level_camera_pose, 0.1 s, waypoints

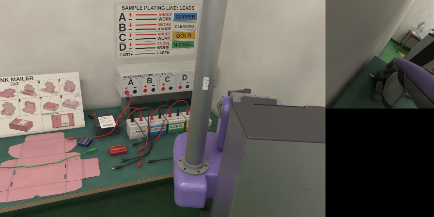R 435 823 1161, 15 98 10, 37 4 -93, 0, tips 18 36 103, 19 58 103, 6 35 84, -8 31 76, -18 32 68. Base. Camera 819, 3 47 88, 100 -5 0
R609706540515598510537504407000t500500500i500500500m500500500r500500500l500500500 B500500500

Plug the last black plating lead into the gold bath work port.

Rt502519489i504483489m500498495r500499495l501499495 B500499500
